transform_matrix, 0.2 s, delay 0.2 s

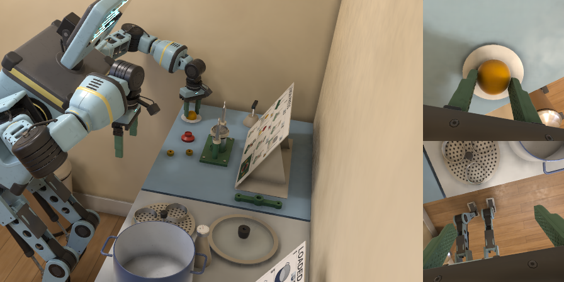R 385 -226 329, 0 0 -100, 0 -100 0, 110. L 421 536 31, 0 -1 -100, -70 -72 0, 44. Base. Camera 791 -1416 1132, -12 84 -53, 98 19 9
right matrix: 1.000 0.000 0.000 0.385 0.000 -1.000 0.000 -0.226 0.000 0.000 -1.000 0.329; gripper: 0.110
left matrix: 0.717 -0.697 0.001 0.421 -0.697 -0.717 -0.006 0.536 0.005 0.004 -1.000 0.031; gripper: 0.044
base: 0.000 0.000 0.000

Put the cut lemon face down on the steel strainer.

left matrix: 0.717 -0.697 0.000 0.422 -0.697 -0.717 -0.006 0.519 0.004 0.005 -1.000 0.070; gripper: 0.043
